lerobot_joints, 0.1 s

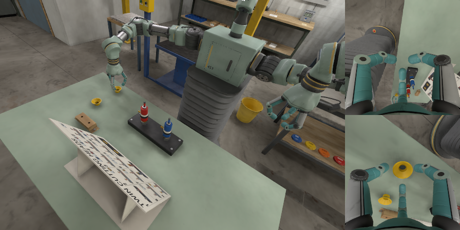R joints 76 79 -84 101 -125 99 80, 409 -491 53, 0 0 -100, -3 100 0, 61, tips 0 -42 147, 32 19 146, -32 18 146. L joints 141 67 -111 119 -108 130 45, 345 348 315, 0 -1 -100, 76 65 0, 29, tips 0 22 133, 19 -11 132, -20 -11 132. Torso joints 345. Base. Camera 915 238 685, -61 -35 -71, -60 79 13
{"right_j1.pos": 76.2, "right_j2.pos": 78.5, "right_j3.pos": -84.4, "right_j4.pos": 100.8, "right_j5.pos": -124.6, "right_j6.pos": 99.5, "right_j7.pos": 80.2, "right_grip.pos": 43, "right_thumb_x.pos": 0.0, "right_thumb_y.pos": -41.7, "right_thumb_z.pos": 146.7, "right_index_x.pos": 32.0, "right_index_y.pos": 18.6, "right_index_z.pos": 146.4, "right_middle_x.pos": -32.3, "right_middle_y.pos": 18.5, "right_middle_z.pos": 146.3, "left_j1.pos": 140.8, "left_j2.pos": 67.1, "left_j3.pos": -111.4, "left_j4.pos": 118.8, "left_j5.pos": -107.6, "left_j6.pos": 129.9, "left_j7.pos": 45.1, "left_grip.pos": 20, "left_thumb_x.pos": 0.0, "left_thumb_y.pos": 22.3, "left_thumb_z.pos": 132.7, "left_index_x.pos": 19.4, "left_index_y.pos": -11.1, "left_index_z.pos": 132.3, "left_middle_x.pos": -19.7, "left_middle_y.pos": -11.3, "left_middle_z.pos": 132.1, "t1.pos": 345.3, "forward.pos": 0.0, "left.pos": 0.0, "turn_left.pos": 0.0}

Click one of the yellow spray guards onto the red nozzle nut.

{"right_j1.pos": 76.2, "right_j2.pos": 78.5, "right_j3.pos": -84.3, "right_j4.pos": 101.0, "right_j5.pos": -124.8, "right_j6.pos": 99.5, "right_j7.pos": 80.5, "right_grip.pos": 45, "right_thumb_x.pos": 0.0, "right_thumb_y.pos": -40.5, "right_thumb_z.pos": 147.1, "right_index_x.pos": 34.6, "right_index_y.pos": 20.6, "right_index_z.pos": 146.3, "right_middle_x.pos": -34.6, "right_middle_y.pos": 20.3, "right_middle_z.pos": 146.3, "left_j1.pos": 140.9, "left_j2.pos": 67.2, "left_j3.pos": -111.4, "left_j4.pos": 118.8, "left_j5.pos": -107.6, "left_j6.pos": 130.0, "left_j7.pos": 45.1, "left_grip.pos": 20, "left_thumb_x.pos": 0.0, "left_thumb_y.pos": 22.2, "left_thumb_z.pos": 132.7, "left_index_x.pos": 19.5, "left_index_y.pos": -11.2, "left_index_z.pos": 132.3, "left_middle_x.pos": -19.9, "left_middle_y.pos": -10.8, "left_middle_z.pos": 132.2, "t1.pos": 345.4, "forward.pos": 0.0, "left.pos": 0.0, "turn_left.pos": 0.0}
